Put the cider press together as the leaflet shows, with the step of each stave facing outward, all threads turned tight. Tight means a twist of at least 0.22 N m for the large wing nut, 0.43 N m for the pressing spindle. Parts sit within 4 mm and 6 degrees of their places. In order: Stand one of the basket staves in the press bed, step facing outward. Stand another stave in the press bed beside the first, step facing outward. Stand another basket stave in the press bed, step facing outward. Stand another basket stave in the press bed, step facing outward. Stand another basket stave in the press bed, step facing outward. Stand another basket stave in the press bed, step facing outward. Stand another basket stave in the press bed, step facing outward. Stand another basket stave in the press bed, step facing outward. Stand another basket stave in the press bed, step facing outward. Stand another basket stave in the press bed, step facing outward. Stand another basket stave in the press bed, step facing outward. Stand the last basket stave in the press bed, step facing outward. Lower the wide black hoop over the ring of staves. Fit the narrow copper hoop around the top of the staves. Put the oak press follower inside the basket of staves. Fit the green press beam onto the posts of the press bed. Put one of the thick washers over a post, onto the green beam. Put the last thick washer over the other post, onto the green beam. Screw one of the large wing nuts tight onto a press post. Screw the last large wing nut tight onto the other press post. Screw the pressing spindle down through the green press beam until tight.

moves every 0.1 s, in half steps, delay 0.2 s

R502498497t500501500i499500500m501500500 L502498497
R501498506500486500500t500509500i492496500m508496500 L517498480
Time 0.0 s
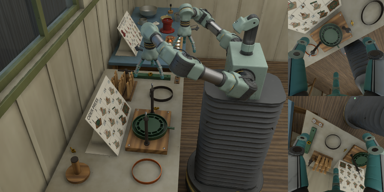C536 R560706664500600500481500402142t500418647i571541647m429541647e597675716 L503698578500600500519500598142t500582647i571459647m429459647e538653518

R498500516500464500500t500512500i490494500m510494500 L538498453
R496502527500440500500t500511500i491494500m509494500 L560496422
R497504532500424500500t500508499i491495499m509495499 L575496401
R495506535502416501500t500506500i491495500m509495500 L582498391
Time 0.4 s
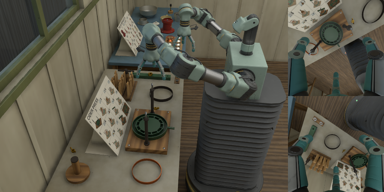C536 R560706666500600500494500400127t500428647i562536647m438536647e598675716 L507698574500600500519500598142t500582647i571459647m429459647e539653514

R494506540502412501500t500505500i491495500m509495500 L586498389
R493506541502412501500t500506500i490494500m510494500 L581498396
R493506541500412500500t500507500i490494500m510494500 L574498405
R494506540500412500500t500508500i490494500m510494500 L554498430
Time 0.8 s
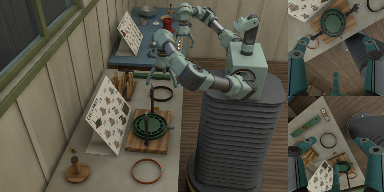C536 R559708673500600500543500410105t500437647i551530647m449530647e604674719 L521698555499600500519500598142t500582647i571459647m429459647e546654494

R494506540500412500500t500508500i490494500m510494500 L532498461
R494506540500412500500t500508500i490494500m510494500
R493508541500412500500t500508500i490494500m510494500
R493508541499412502500t500509500i489494500m511494500
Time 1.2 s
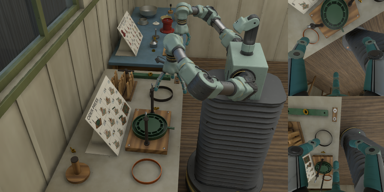C536 R557709680500600500583500445080t500446647i539523647m461523647e609673720 L529698544500600500519500598142t500582647i571459647m429459647e553656480

R493506541500412503500t500512500i489494500m511494500
R494504540500412503500t500512500i494497500m506497500
R494504540502412501500t500512500i495497500m505497500
R495506538500412500500t500512500i497498500m503498500 L501498498
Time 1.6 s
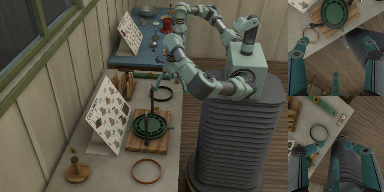C536 R555711687500600499600500495053t500459647i527516647m473516647e613672722 L529698544500600500519500598142t500582647i571459647m429459647e553656480

R494506540500412500500t500505498i492495497m508495497
R494506540500412500500t500516494i477487489m523487489
R494506540502412501500t500504499i496497498m504497498
R494506540502412501500t500513496i488493494m512493494
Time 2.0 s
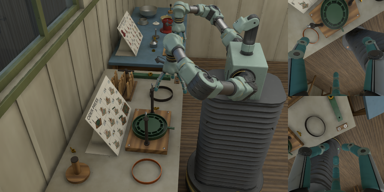C536 R554712695500600499589500547034t500471646i520511645m480511645e616672722 L529698544500600500519500598142t500582647i571459647m429459647e553656480

R494506540502412501500t500495503i512507505m488507505
R494506540500412500500t500495503i511507505
R494506540500412500500i512507505m488507505
R494506540500412500500
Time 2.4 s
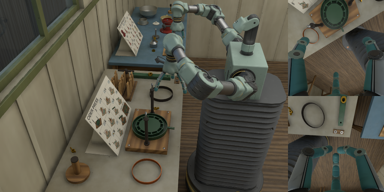C536 R553714702500600500552500585020t500479644i514508643m486508643e618671723 L529698544500600500519500598142t500582647i571459647m429459647e553656480

R494506540500412500500
R494506540502412501500
R494504540502412501500
R495504538500416500500
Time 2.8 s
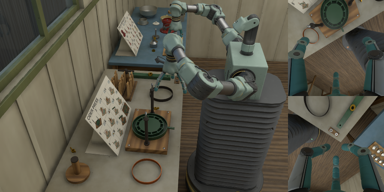C536 R551716709501600499501501600035t500474647i522513646m478513646e619671723 L529698544500600500519500598142t500582647i571459647m429459647e553656480

R495504535500424500500
R497502525500442500500
hold
R500498503
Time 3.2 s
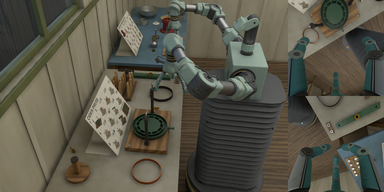C536 R550717716501600500454501589036t500474647i522513646m478513646e619670723 L529698544500600500519500598142t500582647i571459647m429459647e553656480

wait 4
R502496497
R505494496 L503496495
hold
hold
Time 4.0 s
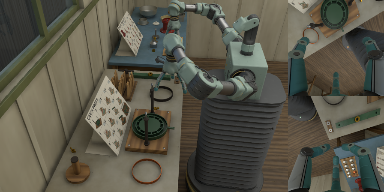C536 R550717717500600500446500584036t500474647i522513646m478513646e619670723 L529698544500600500519500598142t500582647i571459647m429459647e553656480

R502496497
hold
hold
R501492498 L503494500
R501482498e497482498 L503482500e496488502
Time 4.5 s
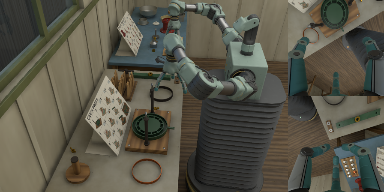C536 R550717717500600500446500584036t500474647i522513646m478513646e619670723 L529698544500600500519500598142t500582647i571459647m429459647e553655480

R503464500e497464498 L504464498e496470502
R504446498e497448498 L502446497e498452503
R502436497e495444497 L502438497e500444503
R502438497e492446497 L501440498e499446504
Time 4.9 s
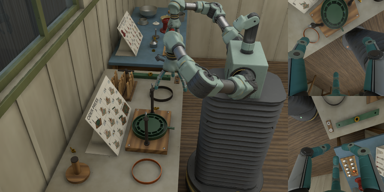C536 R550713717500600500446500584036t500474647i522513646m478513646e619667722 L529694544500600500519500598142t500582647i571459647m429459647e553653480

R501444498e494448498 L501446498e498450503
R501446498e494448498 L501448498e496452502
R501448498e496448499 L501450498e497452500
R502448497e496450499 L502450497e497452500
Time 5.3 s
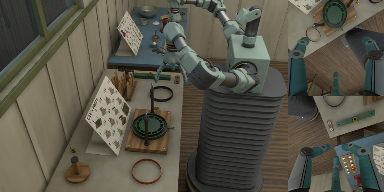C536 R550703717500600500446500584036t500474647i522513646m478513646e619658722 L529684544500600500519500598142t500582647i571459647m429459647e554644480

R504458498e497454500 L504460498e496456499
R504472498e496468502 L504474498e496472499
hold
hold
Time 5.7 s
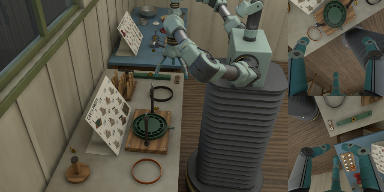C536 R550695717500600500446500584036t500474647i522513646m478513646e619649722 L530676544500600500518500598142t500582647i571459647m429459647e554635480

R501498498
hold
hold
hold
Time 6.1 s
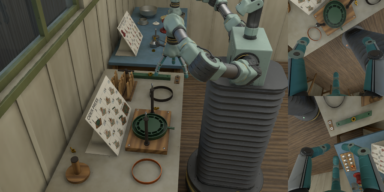C536 R550695717501600500446500584036t500474647i522513646m478513646e619647723 L529676544500600500519500598142t500582647i571459647m429459647e553633480

B500498504
B500494513
B500489525
B500483536
B500478546
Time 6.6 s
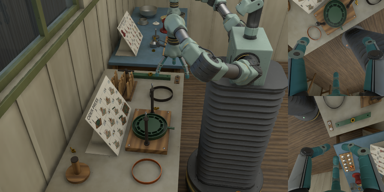C536 R547694716500600500444500583036t500474647i522513646m478513646e618647723 L531676542500600500516500599142t500582647i571459647m429459647e555633479

B501474556
B501470564
B501467571
B502465576
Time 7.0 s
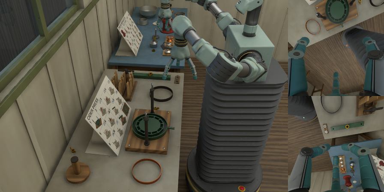C536 R530694712500600500433500574036t500474647i522513646m478513646e601647728 L539675537500600500502500600142t500582647i571459647m429459647e570633478

B503463580
B502462583
B502462583
B502463582
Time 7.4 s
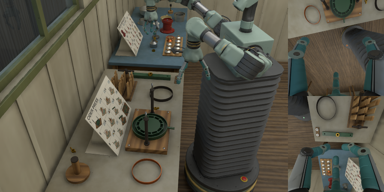C536 R506694699500600500418500558036t500474647i522513646m478513646e572647731 L552676531500600500480500598142t500582647i571459647m429459647e595633480

B502464578
B501466574
B501468568
B501472561
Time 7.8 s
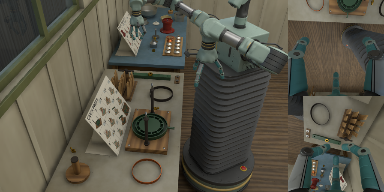C536 R483694681501600500407500537036t500474647i522513646m478513646e540647726 L568675528500600500458500591142t500582647i571459647m429459647e622633488

L504498498 B501476552
B501481542
B500486531
B500491519
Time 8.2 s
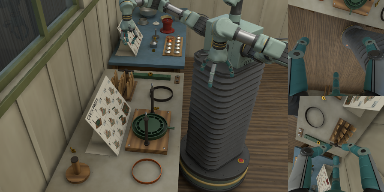C536 R470695665501600500402501521036t500474647i522513646m478513646e517647718 L579675528500600500443500582142t500582647i571459647m429459647e640633499

B500496508
hold
hold
hold
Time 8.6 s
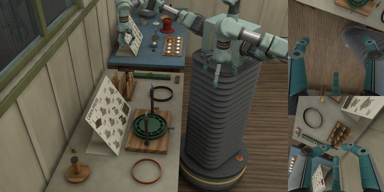C536 R467694659500600500401500516036t500474647i522513646m478513646e509647714 L583675528500600500439500579142t500582647i571459647m429459647e647633503

hold
hold
R503530502
R506566502
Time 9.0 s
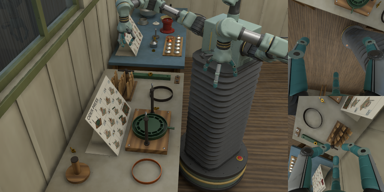C536 R467694659500600500401500516036t500474647i522513646m478513646e509647714 L583676528500600500439500579142t500582647i571459647m429459647e646633503

R506602502
R506616502
R505626503499502502500
R507628505
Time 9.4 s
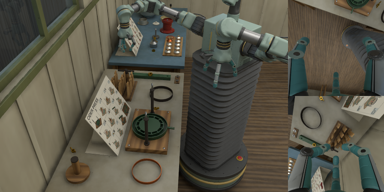C536 R467707659500600501401500516036t500474647i522513646m478513646e509652716 L583675528500600500439500579142t500582647i571459647m429459647e646633503

R507628505
R508626503
R508626503
R506626502
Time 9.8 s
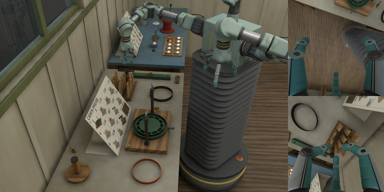C536 R468730660500600500401500517036t500474647i522513646m478513646e508662718 L582675528500600500439500579142t500582647i571459647m429459647e646633503

R503616502
R503600502
R503562502499502502500
R504528501
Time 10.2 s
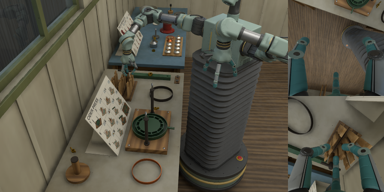C536 R468752660500600500401500517036t500474647i522513646m478513646e506670716 L582675528500600500439500579142t500582647i571459647m429459647e646633503

hold
hold
hold
R501510498t500504500i497498500m503498500
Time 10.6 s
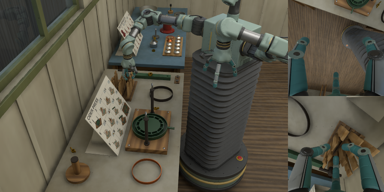C536 R468758661500600500402500518036t500474647i522513646m478513646e506673715 L582675528500600500439500579142t500582647i571459647m429459647e646633503

R501524498t500505500i496498500m504498500
R501536498t500505500i496498500m504498500e488508479
R503536500t500505500i496498500m504498500
R503524500t500505500i496498500m504498500
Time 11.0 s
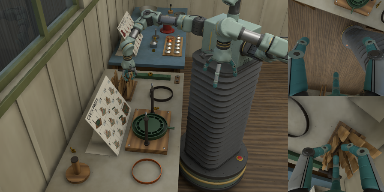C536 R468761660500600500402500518029t500478647i520511646m480511646e505674715 L583675528500600500439500579142t500582647i571459647m429459647e646633503

R502510501500500500500t500505500i496498500m504498500
Rt500505500i496498500m504498500
Rt500505500i496497500m504497500
Rt500505500i496497500m504497500
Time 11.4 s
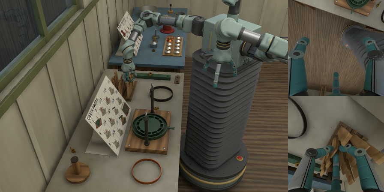C536 R468765660500600500402500518018t500484647i515509646m485509646e504675713 L582676528500600500439500579142t500582647i571459647m429459647e646633503

Rt500501500i496497500m504497500
Ri501500500m505497500
Rt500500499i501500499m503498499
Rt500512494i488493493m511493493
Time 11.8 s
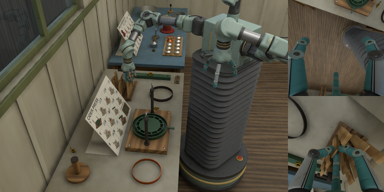C536 R468765660500600500402500518012t500486648i512507647m488507647e504675713 L583675528500600500439500579142t500582647i571459647m429459647e646633503

Rt500522488i476486484m521487484
Rt500527483i471482477m526483477
Ri478482481m523482480
Rt500525484i477483479m524483478
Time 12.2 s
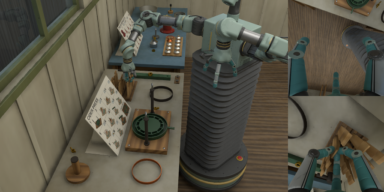C536 R468765660500600500402500518003t500489646i506506644m494506645e504675713 L582675528500600500439500579142t500582647i571459647m429459647e646633503

R503490500i477483480m524483479
R503464500
R503430500
R503396500
R503378502
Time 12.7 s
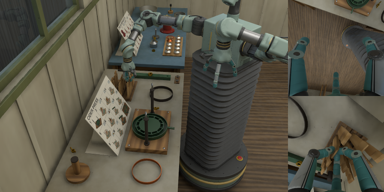C536 R468763660500600500402500518002t500489646i505506644m495506644e504674713 L582676528500600500439500579142t500582647i571459647m429459647e646633503

R504368501
R503368495
R504374476
R509388453
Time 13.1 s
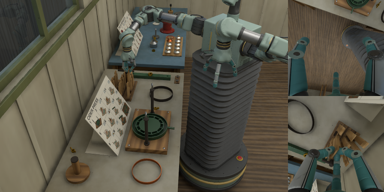C536 R468742660500600500402500518002t500489646i505506644m495506644e507668718 L583675528500600500439500579142t500582647i571459647m429459647e646633503

R515418420501498498500
R520448395
R525474378
R524488372
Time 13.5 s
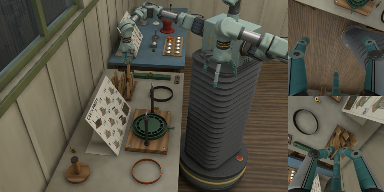C536 R470724651500600500401500517002t500489646i505506644m495506644e506660714 L582675528500600500439500579142t500582647i571459647m429459647e646633503

R524494372e468482389
R524496372
R524494372499498502500
R525496374
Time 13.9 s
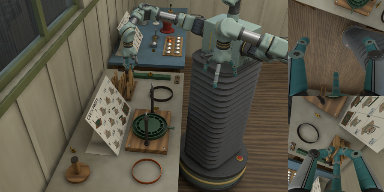C536 R473722629501600500401500517002t500489646i505506644m495506644e500657697 L582676528500600500439500579142t500582647i571459647m429459647e646633503

R524494372
R524494372
R524494372
R525494374498498499500
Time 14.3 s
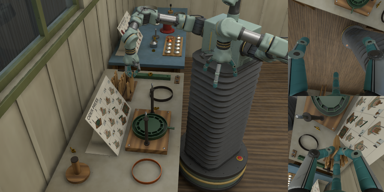C536 R477722606500600501401500516002t500489646i505506644m495506644e496655676 L583676528500600500439500579142t500582647i571459647m429459647e646633503

R524496375
R523494377
R522496386
R519494401
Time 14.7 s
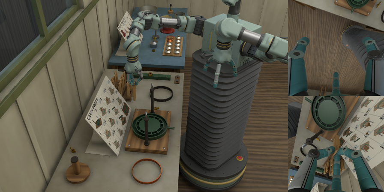C536 R481721583501600500401501516002t500489646i505506644m495506644e498655654 L583676528500600500439500579142t500582647i571459647m429459647e646633503

R512496438
R507496473
hold
hold
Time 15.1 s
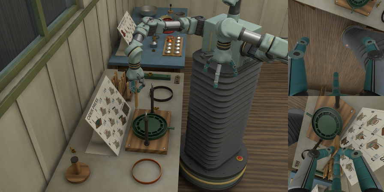C536 R483721567501600501401501516002t500489646i505506644m495506644e504656635 L583676528500600500439500579142t500582647i571459647m429459647e646633503

R501498506499500502500
hold
L502498501
R502500501
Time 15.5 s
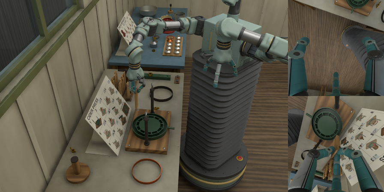C536 R483721567500600500401500515002t500489646i505506644m495506644e504656635 L583675528500600500439500579142t500582647i571459647m429459647e646633503

R500512503498498499500
R502528504
R502552504498498496500
R502572504
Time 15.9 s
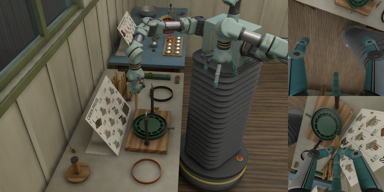C536 R483722567500600500401500515002t500489646i505506644m495506644e504656635 L583676528500600500439500579142t500582647i571459647m429459647e646633503

R502590504
R500596503
R502590504
R502576504
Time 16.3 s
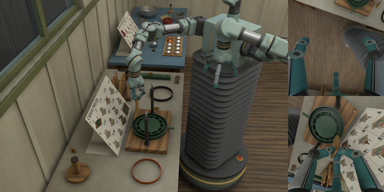C536 R484736567502600499401502514002t500489646i505506644m495506644e503664635 L583676528500600500439500579142t500582647i571459647m429459647e646633503

R502558504
R502544504
R500536503
R500532503
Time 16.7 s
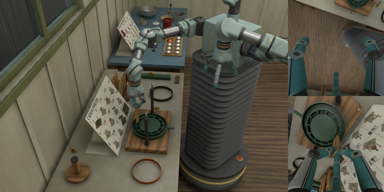C536 R484749567502600499401502514002t500489646i505506644m495506644e502673634 L583676528500600500439500579142t500582647i571459647m429459647e646633503

R500532503
R502530504
R503520502
hold
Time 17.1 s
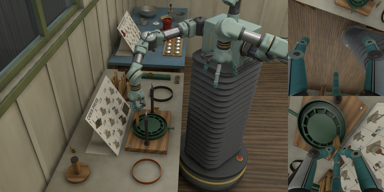C536 R483756567502600499401502514002t500489646i505506644m495506644e503677633 L583676528500600500439500579142t500582647i571459647m429459647e646633503

R502500501499500502500
hold
hold
Rt500519489i482487486m519487485
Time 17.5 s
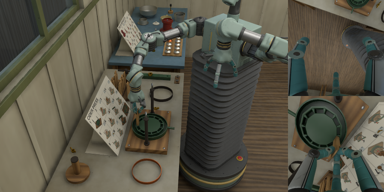C536 R484758567502600499401502514002t500489646i505506644m495506644e503679633 L583676528500600500439500579142t500582647i571459647m429459647e646633503

Rt500507497i493495496m507495496
Rt500499500i501500500m499500500
R502494504t500498500i502501500m498501500
R502472504t500497500i503501500m498501500
R500442507t500497500i503502500m497502500
R493414520t500488499i513506501m488506501
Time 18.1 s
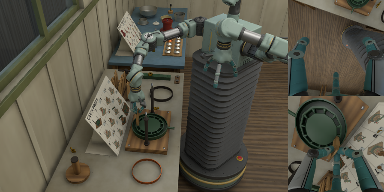C536 R484757567502600499401502514008t500486647i507508644m492508645e503679633 L583676528500600500439500579142t500582647i571459647m429459647e646633503

R487406540t500489500i513505502m487505501
R477424572t500493500
R467448599t500498500i506501501m494501501
R459468618501502498500
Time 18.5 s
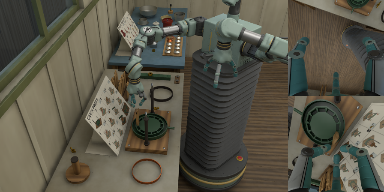C536 R482744570501600499401501514030t500475646i518512646m482512646e501671637 L583676528500600500439500579142t500582647i571459647m429459647e646633503

R455476623
R455482623502502501500
R457488624
R458490622
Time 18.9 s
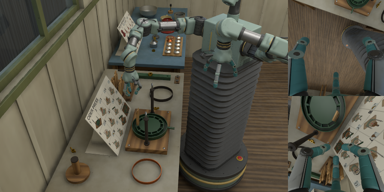C536 R475738590501600499401502515035t500474646i522513646m478513646e496665654 L583676528500600500439500579142t500582647i571459647m429459647e646633503

R457494624500502500500
R457496624
R455496623
R456496621502502501500
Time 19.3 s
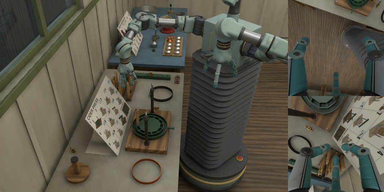C536 R467737612501600499401501516035t500474646i522513646m478513646e495663674 L583676528500600500439500579142t500582647i571459647m429459647e646633503

R456500621
R459512618
R459528613502502501500
R466558601
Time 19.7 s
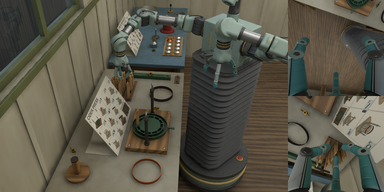C536 R459737633500600499401500517035t500474646i522513646m478513646e497663690 L583675528500600500439500579142t500582647i571459647m429459647e646633503

R472580581
R482592553
R492588529
R499558512
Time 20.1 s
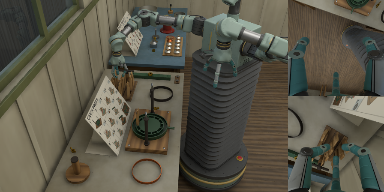C536 R452748650500600500402500518035t500474646i522513646m478513646e499668700 L583675528500600500439500579142t500582647i571459647m429459647e646633503

R503526502
hold
hold
hold
